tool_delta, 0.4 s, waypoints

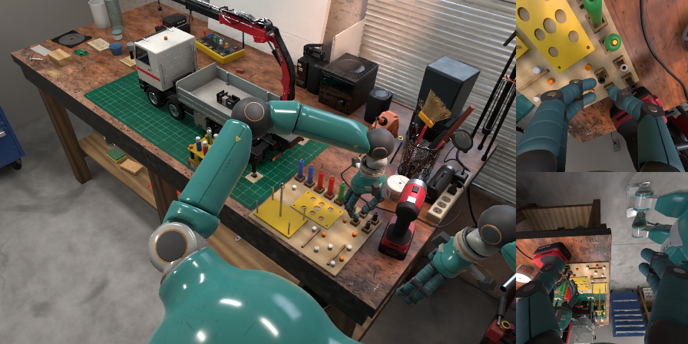R 341 746 478, -25 94 22, -67 0 -75, 110, tips 0 -64 146, 12 63 147, -12 63 147. L 279 842 738, 0 100 0, 97 0 24, 16, tips 0 17 145, 12 -16 147, -12 -16 147. Base. Camera 1735, 0 69 73, 100 0 0

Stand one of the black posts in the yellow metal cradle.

R500500500500500500501t500500500i500500500m500500500 L503500524500500500500t500500500i500500500m500500500 B500500500
